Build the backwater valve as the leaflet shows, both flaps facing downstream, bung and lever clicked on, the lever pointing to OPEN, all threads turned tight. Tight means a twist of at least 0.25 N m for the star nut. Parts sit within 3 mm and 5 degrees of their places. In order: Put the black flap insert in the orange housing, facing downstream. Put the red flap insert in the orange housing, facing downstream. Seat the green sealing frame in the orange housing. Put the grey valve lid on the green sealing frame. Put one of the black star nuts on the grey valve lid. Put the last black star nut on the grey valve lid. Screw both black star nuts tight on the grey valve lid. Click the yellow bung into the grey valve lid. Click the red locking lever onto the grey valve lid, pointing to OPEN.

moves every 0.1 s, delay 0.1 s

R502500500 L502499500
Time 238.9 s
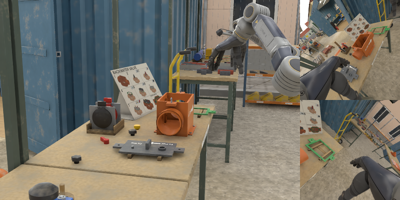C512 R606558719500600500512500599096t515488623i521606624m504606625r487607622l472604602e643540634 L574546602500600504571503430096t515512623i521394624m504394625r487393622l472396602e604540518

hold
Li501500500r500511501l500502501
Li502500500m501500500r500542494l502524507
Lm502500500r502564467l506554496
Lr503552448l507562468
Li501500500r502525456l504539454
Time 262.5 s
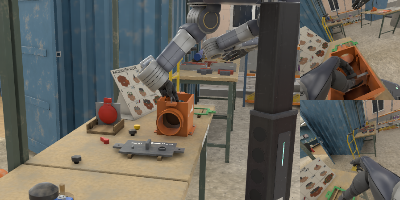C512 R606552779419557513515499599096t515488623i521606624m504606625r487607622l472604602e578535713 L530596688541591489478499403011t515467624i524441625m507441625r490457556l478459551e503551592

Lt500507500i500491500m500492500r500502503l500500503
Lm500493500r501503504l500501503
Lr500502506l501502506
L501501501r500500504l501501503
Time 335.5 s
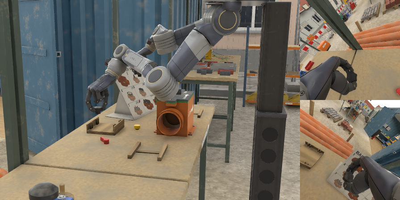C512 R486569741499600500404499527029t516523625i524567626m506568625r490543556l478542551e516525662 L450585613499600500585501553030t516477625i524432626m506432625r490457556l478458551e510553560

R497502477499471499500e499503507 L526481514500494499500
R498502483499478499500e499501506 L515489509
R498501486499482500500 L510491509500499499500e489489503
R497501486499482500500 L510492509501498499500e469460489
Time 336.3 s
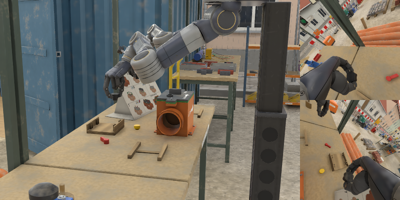C512 R484569721500600500415500447029t515523625i524566626m506568625r490543556l478542551e516527666 L465574620500600500579500561030t516477625i524432626m506432625r490457556l478458551e498539561

R496503470499463500500e498493498
R496505471500464500500e491472492 Lt500485497
R495504470500464500500e491465488
R496504470500463500500e494470490
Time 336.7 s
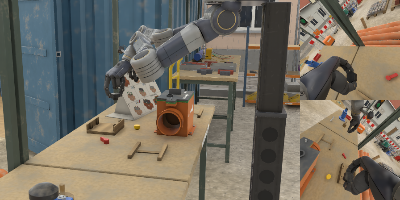C512 R483570708500600500457500410029t515523625i524566626m506568625r490543556l478542551e515523664 L465574620500600500579500561030t516477625i524432626m506432625r490457556l478458551e497538561

R496504470500463500500e497477490
R496505471500463500500e498481491
R496505471500464499500e501486488
R496506472500465499500e502490488
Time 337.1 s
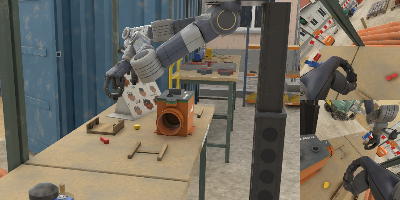C512 R481572694500600500514500401029t515523625i524566626m506568625r490543556l478542551e513512660 L465574620500600500579500561030t515477625i524433626m506432625r490457556l478458551e497539561

R496506475499469500500e502493490
R496505479499474500500e504496489
R498504485500482500500e502498492
R499503492500489500500e502499494
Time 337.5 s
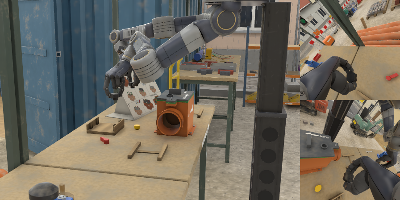C512 R480574683500600500556500417029t514523625i524566626m506568625r490543556l478542551e514509655 L465574620500600500579500561030t515477625i524433626m506432625r490457556l478458551e497539561

R499502497500495500500t502516496
hold
hold
Lt502485497
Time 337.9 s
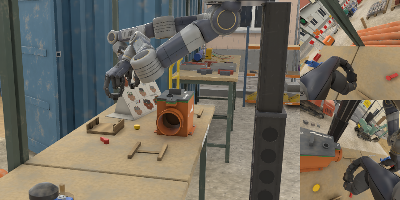C512 R480574682500600500561500421029t515523624i524566626m506568625r490543556l478542551e515509653 L465574620500600500579500561030t515477625i524433626m506432625r490457556l478458551e497538561

hold
R498502501
R497503502
R497502502
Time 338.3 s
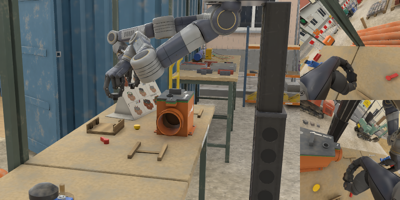C512 R480574682500600500561500421029t515523624i524566626m506568625r490543556l478542551e515509654 L465574620500600500579500561030t516477625i524433626m506432625r490457556l478458551e497538561

hold
hold
R499501500
B497496500
B491489500
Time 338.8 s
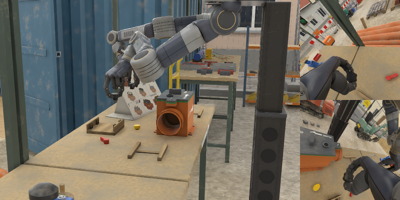C512 R479574682500600500561500421029t515523624i524566626m506568625r490543556l478542551e514509654 L465574620500600500579500561030t516477625i524433626m506432625r490457556l478458551e497538561

B484480501
L503499503499500501500 B478471501
B473464500
B467458500
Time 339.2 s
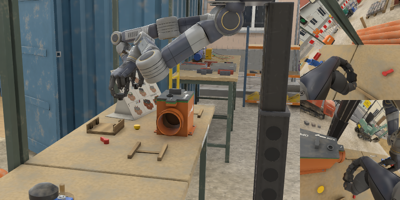C512 R486575688501600500561500421029t515523624i524566626m506568625r490543556l478542551e523509660 L471575625501600500579499561030t516477625i524433626m506432625r490457556l478458551e506538568

B463453501
B461451502
B461450502
B461450501
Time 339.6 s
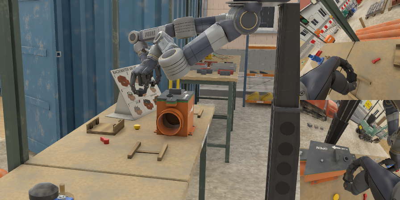C512 R507575704500600500561500421029t515523624i524566626m506568625r490543556l478542551e543509675 L493574642500600500579500561030t516477625i524433626m506432625r490457556l478458551e526539583

B463453501
B467457500
B471462500
B476469501
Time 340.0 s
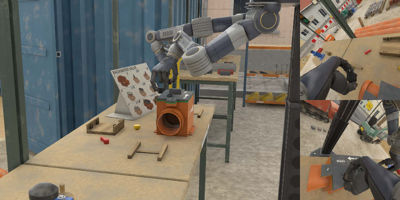C512 R528575722500600500561500421029t515523624i524566626m506568625r490543556l478542551e564509693 L514575660500600499579501561030t516477625i524433626m506432625r490457556l478458551e547538600

B482478501
B489487501
hold
hold
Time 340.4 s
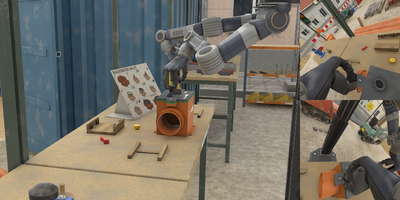C512 R539575730500600500562500421029t515523624i524566626m506568625r490543556l478542551e574509701 L525574667499600500579501562030t516477625i524433626m506432625r490457556l478458551e558539608

L499500499
hold
hold
hold
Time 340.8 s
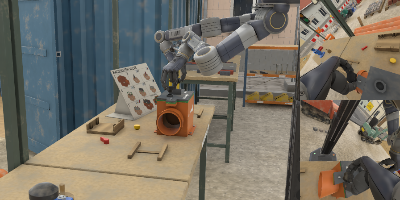C512 R537575729500600500562500421029t515523624i524566626m506568625r490543556l478542551e574509700 L523575666500600500579500562030t516477625i524433626m506432625r490457556l478458551e558539608

hold
hold
hold
hold
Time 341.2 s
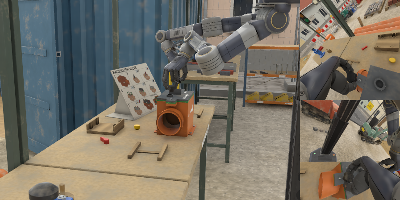C512 R538575729500600500562500421029t515523624i524566626m506568625r490543556l478542551e574509701 L525574667500600500579500562030t516477625i524433626m506432625r490457556l478458551e558539608

hold
hold
hold
hold
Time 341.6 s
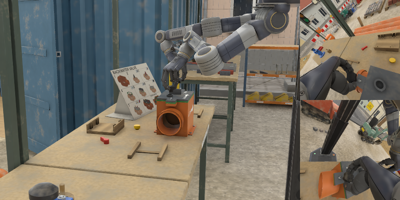C512 R538575729500600500562500421029t515523624i524566626m506568625r490543556l478542551e574509701 L524575667500600500579500562030t516477625i524433626m506432625r490457556l478458551e558539608

hold
R502502501 L501503501
R504505501500501500500e500498501 L502506502500501500500t502484496i499509498m499507497
R506509501t502517496i499491497e499497502 L502509502
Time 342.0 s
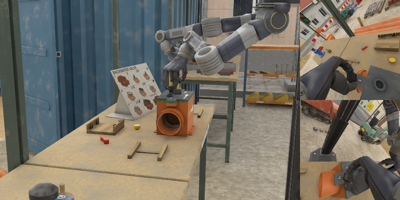C512 R538575729500600500562500421029t515523624i524566626m506568625r490543556l478542551e574509701 L524575667500600500579500562030t516477625i524433626m506432625r490457556l478458551e558539608

R506510502500501500500e500500502 L502511502500501500500
R506510502e500503502 L502510502
R504509501 L502509502
R502508501 L502508501
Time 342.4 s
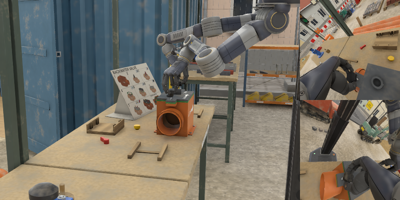C512 R540580730500600500560500420029t515523624i524566625m506568625r490543556l478542551e574509701 L525580668500600500580500560030t516477625i524433626m506432625r490457556l478458551e559541608

R502507501 L501507500
R502505500 L501505500
R501503500500504501500 L501502500500504500500
R500500500500523501500 L501500500500523500500e503492477
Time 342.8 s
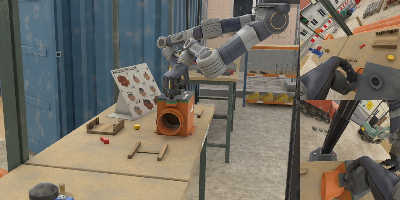C512 R541583730501600500560500420029t515523624i524567625m506569625r490543556l478542551e574511701 L525583668500600500580500560030t516477625i524433626m506432625r490457556l478458551e560542608

R500500500500544500500 L501500501500544500500
R500500500500553500500e501484493 L501500500500553500500e512482448
R500500500500554500500 L501500500500554500500
R500500500500553500500 L501500500500553500500e515473453
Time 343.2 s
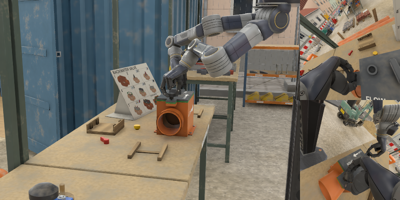C512 R541583730500600500509500400029t515524624i524567626m507569625r490543556l478542551e575506699 L525583668500600500600500509030t516477625i524433626m506432625r490457556l478458551e563537592

R500500501500551500500 L501500501500552499500
R501500501500544500500 L501500500501545499500e504465475
R501500501500537500500 L501500500501537500500
R501500501500534500500 L501501500500534500500t499484496i498510497
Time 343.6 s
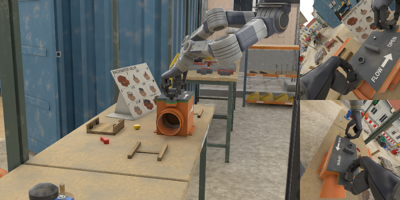C512 R540583730500600500437500422029t515524624i524567626m507569625r490543556l478542551e578499690 L525583668500600499578499437030t517477624i524432626m506432625r490457556l478458551e568523576

R501500501501533500500e514489480 L501500500500533500500
R501500501501532500500 L500500500500532500500
R502500501500531500500e515487482 L500500500500532500500
R501500501500533500500 L500500500500534500500e497524512
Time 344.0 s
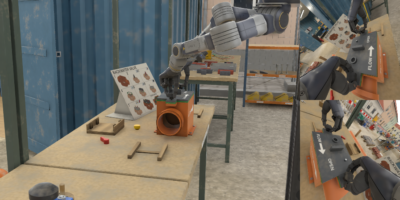C512 R540583730500600500407500464029t515524624i524567626m507569625r490543556l478542551e585494681 L525584668500600500537500407030t517476624i524432626m506432625r490457556l478458551e566514575

R501500501501540500500t503516496m499492497 L500500501500540499500e494535522
R502500501501537500500 L500499501500543499500t498485496
R502500501500520500500e511494491 L500499501500528499500
Rm500491497 L500499501500510500500
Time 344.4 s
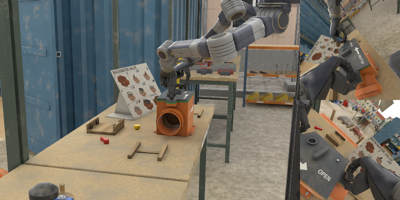C512 R540583730499600500402500518029t515524624i524567626m506569625r490543556l478542551e593487673 L525583668500600500480500402030t517476624i524432626m506432625r490457556l478458551e563524582

R502500501 L501499501
hold
hold
Re505514492
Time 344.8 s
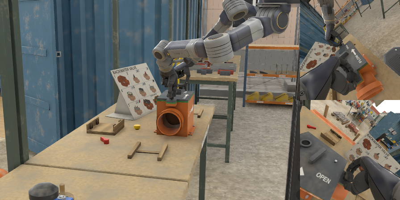C512 R540583730499600499403500523029t516524624i524567626m506569625r490543556l478542551e594487672 L525584668500600500471500404030t516476624i524432626m506432625r490457556l478458551e562525584

Re511533486
R502500501e514541485
Re516543487
Re516543491
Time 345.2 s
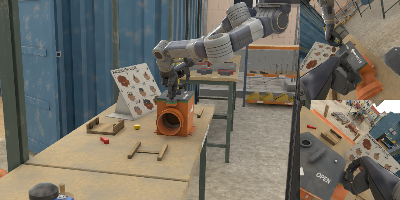C512 R540583730499600500403500523029t516524624i524567626m506569625r490543556l478542551e599498666 L525584668500600500471500404030t516476624i524432626m506432625r490457556l478458551e562525584

Rt501515496e517546495
Re518548499
Re518547503 Lt497485496m501507498
Re518547508
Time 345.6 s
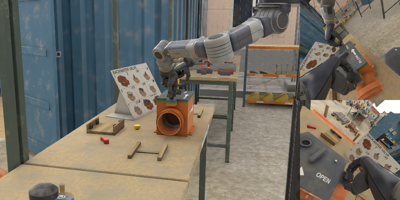C512 R540583730499600500403499523029t516524624i524567626m506569625r490543556l478542551e607518663 L525584668500600500471500404030t516476624i524432626m506432625r490457556l478458551e562525584

Re518547512
Re517546517
Re517544521
Re516542525
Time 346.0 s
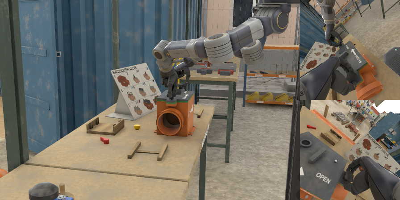C512 R540583730499600500403499523029t516524624i524567626m506569625r490543556l478542551e616538668 L525584668500600501471500404030t515476624i524432625m507431625r490457556l478458551e562525584

Re515540529
R502500501e514537532
Re512533534
Re510529535
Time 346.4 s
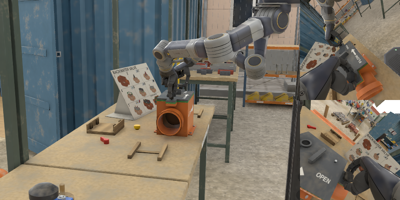C512 R540583730499600500403499523029t516524624i524567626m506569625r490543556l478542551e625559684 L525584668500600500471500404030t515476624i524432625m507431625r490457556l478458551e562525584

Re509524535
Re508520535
Re506517534
Re504514531
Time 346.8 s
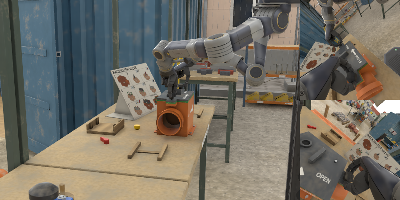C512 R540583730500600500403500522029t516524624i524567626m506569625r490543556l478542551e628567695 L525584668500600500471500404030t515477624i524432625m507431625r490457556l478458551e562525584

Rt500515497e503511528 Lt500485497
Re502508526
Re502506523
Re501504521
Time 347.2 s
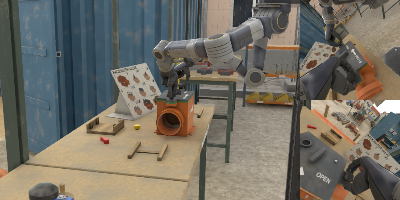C512 R540583730500600500403500522029t516524624i524567626m506569625r490543556l478542551e631573711 L525584668500600500471500404030t515477624i524432625m507431625r490457556l478458551e562525584

Re500503517
hold
hold
hold
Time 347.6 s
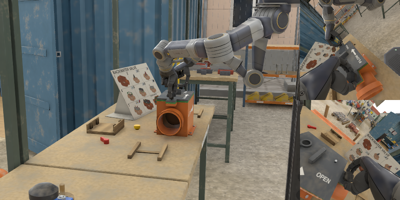C512 R540583730500600499403500522029t516524624i524567626m506569625r490543556l478542551e631573715 L525584668500600500471500404030t515477624i524432625m507431625r490457556l478458551e562525584

R502500501501516500500 L500499501500515500500
R502500501500533499500 L500499501499530500500
R502500501500539499500 L500499501499535499500e479493534
R502500501500539500500 L500499501500536499500
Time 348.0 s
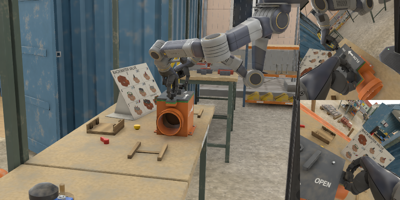C512 R540583730500600499414500552029t515524624i524567626m506569625r490543556l478542551e629573712 L525584668500600500445500416030t516476624i524432625m507431625r490457556l478458551e556523593

R502500501501539500500 L500499501500537500500
R502500501501537499500 L501499501499534500500e484490537
R502500501500523499500 L501499501499521500500
hold
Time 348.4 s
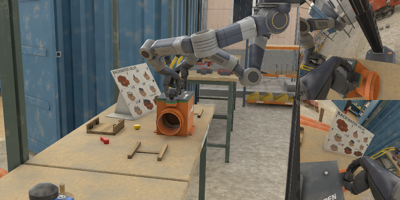C512 R540583730499600500450500587029t515524624i524567626m506569625r490543556l478542551e623570706 L525584668500600500413500450030t516476624i524432625m507431625r490457556l478458551e551521604

hold
L502499500500500500500
hold
hold
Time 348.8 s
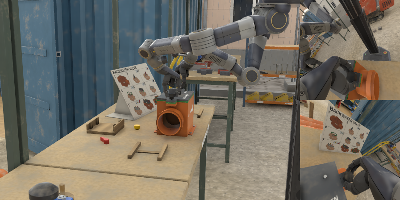C512 R540583730499600500456500590029t515524624i524567625m506569625r490543556l478542551e622569705 L525584668500600501410500456030t515476624i524432625m507431625r490457556l478458551e551520605

hold
L502499500500500500500
hold
hold
hold
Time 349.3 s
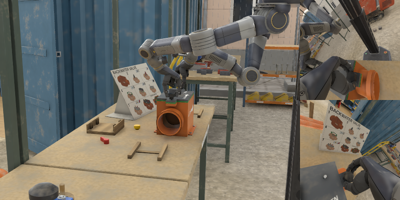C512 R540583730499600500456500590029t515524624i524567625m506569625r490543556l478542551e622569705 L525584667499600502410500456030t515476624i524432625m507431625r490457556l478458551e551520604

Rt501515496m500492498 Lt501486497i499509498
Rt500507499i499495499m500496499 L501499501t500493499i499505499m500504499
Rt500499500i500501500m499500500 L500499502498500499500t500501500i500499500m500499500
Rt500498500i500502500m500502500 Lt500502500i500498500m500498500
Rt500497500i500503500m500503500 Lt500503500i500498500m500497500
Rt500496500i500503500m500504500 Lt500504500i500497500m500497500
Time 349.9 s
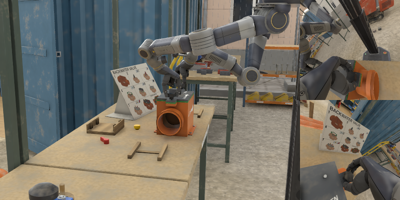C512 R540583730500600500456500590033t515522625i525569626m506571625r490543556l478542551e622569705 L525584667500600500410500456034t515478624i524429626m507429625r490457556l478458551e551520606

Rt500493500i500509500m500507500r500499502l500499502 Lt500506500i499493500m500494500r500501502l501501502
Rt500495500i499507500m500504500r500497504l501498503 Lr500503504l500501502
Rr500498506l501498506 Lr500502506l501502505
Rr500499504l500500504 Lt500501500i500499500r500500504l500501503
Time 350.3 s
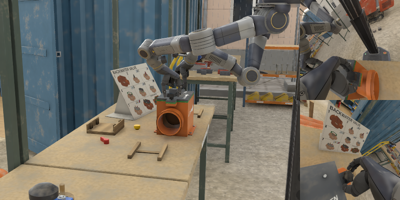C512 R540583730500600500456500590046t515516625i524577626m506577625r490541559l478540553e622569705 L524584668500600500410500456045t515483624i524423626m507423625r490459559l478459553e551520606

Rl500500502 Lr500500503l501502505
Rr500500502l500500502 Lr500500502l501501504
Rr500500502 Lr500500502l501501503
Rr500500502 Lr500500502l500500502
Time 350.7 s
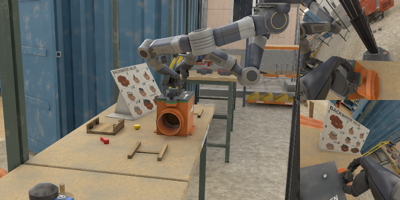C512 R540583730500600500456500590046t515516625i524578626m506577625r490540563l478540557e622569705 L525583668500600500410500456047t515484624i524422626m507422625r490459563l479461558e551520606

R502500502r500500502l501500501 L501499501r500500502l500500501
R502500502500486500500r500500502 L501499501500486500500
R501500501500464500500l501500501 L501499501500463501500e513508466
R502499500500450500500 L502499500500450501500
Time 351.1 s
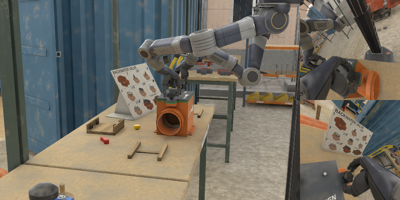C512 R540584730501600500434500575047t515516625i524578626m506577625r490540565l479540559e626571709 L524584668500600499425499434047t515484624i524422626m507422625r490459565l478461559e553522599

R503498500500446501500 L503499500500446500500e527510453
R502499500499448501500 L502499500501448500500
R501499501499452501500 L501499500501452500500e523499466
R500499502500455501500 L500500501500455500500
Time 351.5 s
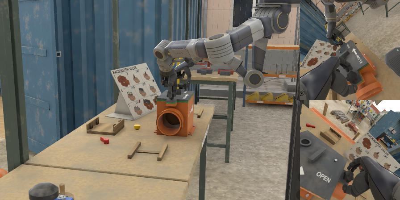C512 R541584730501600500401501516047t515516625i524578626m506577625r490541566l479540559e631574715 L525583668500600500485500401047t515484624i524422626m507422625r490459565l478461559e562525584

R500500501500458501500 L500500501500458500500
R500500501500461500500 L502499501500461500500e510500489
R501499501500462500500 L503499501500463500500e514525498
R502499501500461501500 L502500501500462500500e519546507
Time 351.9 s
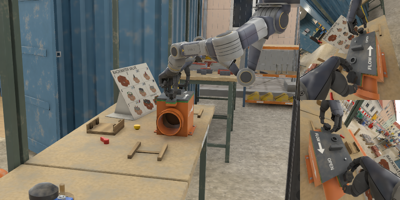C512 R540584730500600500415500448047t515516625i524578626m506577625r490541566l479540559e620571718 L525584668500600500551499414047t515484624i524422626m507422625r490459565l478461559e570527575

R502499500500461500500 L500499500500460500500
R501499501500466500500 L499499500500464501500
R500500501500474500500 L500499500500472501500
R501500501500479500500 L500500500499478500500
